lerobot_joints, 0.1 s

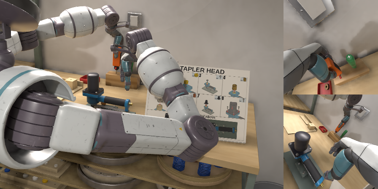R joints 102 38 -46 113 67 -87 24, 739 -65 161, 2 5 -100, 79 61 4, 75, tips 22 10 153, 34 106 155, 9 106 154. L joints 133 22 -84 51 63 -77 48, 1059 201 187, -3 1 -100, -95 -32 2, 35, tips 25 -29 153, 33 -85 155, 8 -84 153. Torso joints 288. Base. Camera -324 -712 594, 82 44 -37, 49 -87 6
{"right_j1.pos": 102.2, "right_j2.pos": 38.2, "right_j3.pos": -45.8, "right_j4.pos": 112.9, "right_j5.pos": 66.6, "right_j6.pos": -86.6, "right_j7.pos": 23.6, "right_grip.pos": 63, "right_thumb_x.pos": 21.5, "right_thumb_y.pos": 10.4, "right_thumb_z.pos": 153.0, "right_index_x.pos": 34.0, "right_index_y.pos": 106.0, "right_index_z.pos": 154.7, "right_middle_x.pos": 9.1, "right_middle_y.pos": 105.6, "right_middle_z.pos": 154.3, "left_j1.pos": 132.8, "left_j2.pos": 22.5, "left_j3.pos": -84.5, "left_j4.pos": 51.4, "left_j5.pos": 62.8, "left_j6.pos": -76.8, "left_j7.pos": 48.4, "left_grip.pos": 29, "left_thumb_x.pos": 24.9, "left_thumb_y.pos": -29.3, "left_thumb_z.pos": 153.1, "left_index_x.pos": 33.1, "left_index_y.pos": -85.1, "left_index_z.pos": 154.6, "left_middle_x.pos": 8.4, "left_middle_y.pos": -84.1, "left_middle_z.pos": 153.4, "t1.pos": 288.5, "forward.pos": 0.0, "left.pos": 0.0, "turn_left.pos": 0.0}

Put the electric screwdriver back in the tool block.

{"right_j1.pos": 102.3, "right_j2.pos": 38.1, "right_j3.pos": -45.8, "right_j4.pos": 112.8, "right_j5.pos": 66.6, "right_j6.pos": -86.6, "right_j7.pos": 23.5, "right_grip.pos": 63, "right_thumb_x.pos": 21.6, "right_thumb_y.pos": 11.0, "right_thumb_z.pos": 153.0, "right_index_x.pos": 34.2, "right_index_y.pos": 106.1, "right_index_z.pos": 154.7, "right_middle_x.pos": 8.7, "right_middle_y.pos": 105.9, "right_middle_z.pos": 154.4, "left_j1.pos": 132.4, "left_j2.pos": 22.5, "left_j3.pos": -84.3, "left_j4.pos": 51.3, "left_j5.pos": 62.7, "left_j6.pos": -76.7, "left_j7.pos": 48.3, "left_grip.pos": 17, "left_thumb_x.pos": 27.5, "left_thumb_y.pos": -74.7, "left_thumb_z.pos": 135.2, "left_index_x.pos": 30.7, "left_index_y.pos": -61.2, "left_index_z.pos": 146.8, "left_middle_x.pos": 7.7, "left_middle_y.pos": -64.6, "left_middle_z.pos": 145.3, "t1.pos": 288.9, "forward.pos": 0.9, "left.pos": 0.2, "turn_left.pos": 0.0}
